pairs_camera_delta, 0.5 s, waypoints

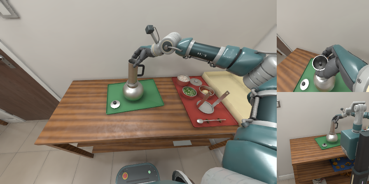R -24 -177 538, -68 57 47, -17 -74 65, 53, tips 16 8 124, 22 76 126, 4 75 126, -13 67 121, -28 70 109. Camera 1363, 0 -66 -75

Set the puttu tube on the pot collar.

position x=-13 y=+0 z=+1 rotation rx=-0.1 ry=+3.9 rz=-3.4 grip=-15 thumb thumb_x=+2 thumb_y=+33 thumb_z=-6 index index_x=-1 index_y=-20 index_z=-4 middle middle_x=+0 middle_y=-12 middle_z=-4 ring ring_x=+0 ring_y=-2 ring_z=+0 little little_x=+0 little_y=+0 little_z=+0
